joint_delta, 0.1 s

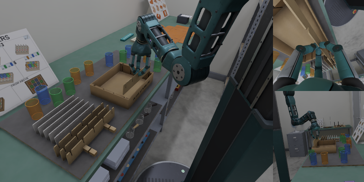R joints 58 2 109 -10 -82 -152, 264 -292 132, 8 16 -98, -8 98 16, 0, tips 0 -7 152, 10 6 152, -6 4 152. Torso joints 812. Base. Camera 259 427 569, 1 -79 -61, -100 -5 5

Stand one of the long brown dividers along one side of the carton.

R503502497499504497500t500513493i483491490m515491490
